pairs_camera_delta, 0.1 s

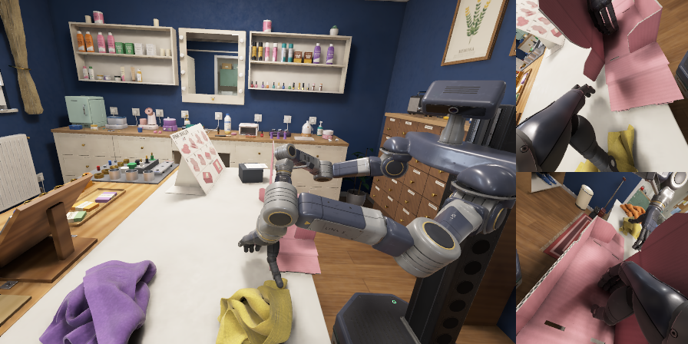R 102 155 926, -5 95 31, -11 31 -94, 36, tips 15 20 124, 21 71 125, 4 72 125, -12 73 122, -27 75 109. L 21 246 608, 1 98 18, 34 17 -93, 96, tips 15 37 106, 21 -130 107, 4 -131 108, -12 -131 104, -31 -125 83. Base. Camera 1251, 5 -95 -32

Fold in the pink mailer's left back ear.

R: position x=+0 y=+10 z=+5 rotation rx=+0.6 ry=+0.1 rz=-0.4 grip=+1 thumb thumb_x=+2 thumb_y=+2 thumb_z=+1 index index_x=+1 index_y=+2 index_z=+1 middle middle_x=+0 middle_y=+2 middle_z=+1 ring ring_x=+0 ring_y=+0 ring_z=+0 little little_x=+0 little_y=+0 little_z=+0 | L: position x=-22 y=-3 z=+10 rotation rx=-1.1 ry=+1.1 rz=-0.1 thumb thumb_x=+0 thumb_y=+0 thumb_z=+0 index index_x=+0 index_y=+0 index_z=+0 middle middle_x=+0 middle_y=+0 middle_z=+0 ring ring_x=-1 ring_y=+0 ring_z=+0 little little_x=+0 little_y=+0 little_z=+0 | base forward=+0 left=+0 turn_left=+0.0
